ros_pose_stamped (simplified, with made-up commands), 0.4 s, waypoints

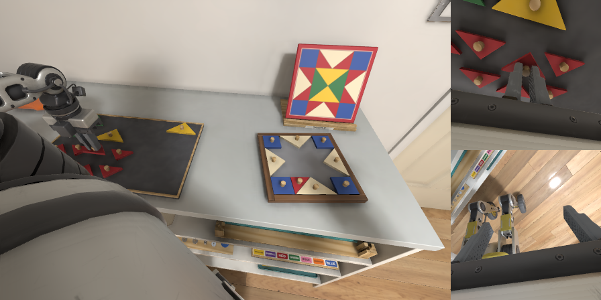R 274 -296 1059, 0 0 -100, 0 -100 0, 110. L 151 603 854, 0 1 -100, 53 -85 -1, 12. Base. Head 39 47. Camera 102 50 1255, 53 43 -74, 63 -78 0
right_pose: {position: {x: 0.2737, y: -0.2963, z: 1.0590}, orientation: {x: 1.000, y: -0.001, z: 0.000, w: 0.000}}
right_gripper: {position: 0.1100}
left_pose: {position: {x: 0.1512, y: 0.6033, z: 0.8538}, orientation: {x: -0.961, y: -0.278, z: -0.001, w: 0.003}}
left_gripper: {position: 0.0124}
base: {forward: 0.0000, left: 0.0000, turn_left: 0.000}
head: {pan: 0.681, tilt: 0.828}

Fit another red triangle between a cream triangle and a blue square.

right_pose: {position: {x: 0.2739, y: -0.2963, z: 1.0591}, orientation: {x: 1.000, y: -0.001, z: 0.000, w: 0.000}}
left_pose: {position: {x: 0.2200, y: 0.4862, z: 0.8796}, orientation: {x: -0.977, y: -0.214, z: 0.000, w: 0.001}}
left_gripper: {position: 0.0005}
base: {forward: -0.0002, left: 0.0000, turn_left: 0.000}
head: {pan: 0.680, tilt: 0.828}
